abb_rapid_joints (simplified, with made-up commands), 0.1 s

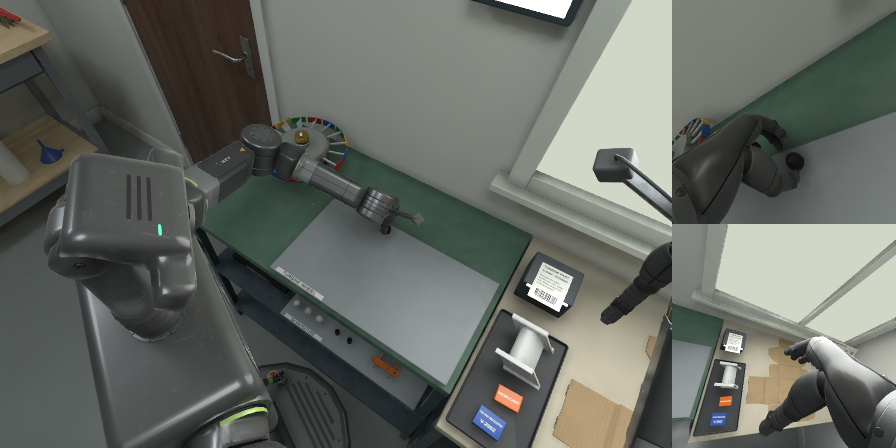R joints 120 45 -71 78 -98 103 -148, 502 -287 541, 0 0 -100, 100 0 0, 96, tips 15 -12 123, 21 106 124, 4 106 125, -13 107 122, -28 104 102. L joints 72 36 -92 90 37 -82 100, 549 220 43, 0 0 -100, -79 -61 0, 40, tips 15 -19 124, 24 -74 125, 6 -74 125, -10 -40 66, -22 -39 59. Torso joints 340. Base. Camera 101 -289 943, 29 52 -80, 87 -50 -1
T_ROB_R: MoveAbsJ [120.3,44.8,-70.6,78.4,-98.3,102.6,-148.3], v10, fine, tool0;
T_ROB_R: g_MoveTo 96.0;
T_ROB_R: Set_thumb [14.9,-12.0,123.1];
T_ROB_R: Set_index [21.1,105.6,124.2];
T_ROB_R: Set_middle [3.9,106.3,125.3];
T_ROB_R: Set_ring [-12.5,106.7,121.6];
T_ROB_R: Set_little [-28.2,104.4,102.2];
T_ROB_L: MoveAbsJ [72.0,36.3,-92.0,90.1,36.9,-81.9,100.4], v10, fine, tool0;
T_ROB_L: g_MoveTo 40.3;
T_ROB_L: Set_thumb [15.4,-18.8,124.5];
T_ROB_L: Set_index [24.0,-74.1,125.3];
T_ROB_L: Set_middle [6.0,-74.1,125.1];
T_ROB_L: Set_ring [-9.7,-40.0,65.9];
T_ROB_L: Set_little [-21.7,-38.8,59.1];
Set_torso [340.2];
Set_base [0.0,0.0,0.0];

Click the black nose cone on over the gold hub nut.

T_ROB_L: MoveAbsJ [70.6,35.7,-92.3,88.9,35.7,-80.7,101.0], v150, fine, tool0;
T_ROB_L: g_MoveTo 39.3;
T_ROB_L: Set_thumb [15.4,-20.2,124.5];
T_ROB_L: Set_index [24.0,-72.6,125.3];
T_ROB_L: Set_middle [6.0,-73.8,125.0];
T_ROB_L: Set_ring [-9.7,-39.9,65.5];
T_ROB_L: Set_little [-21.6,-39.0,58.5];
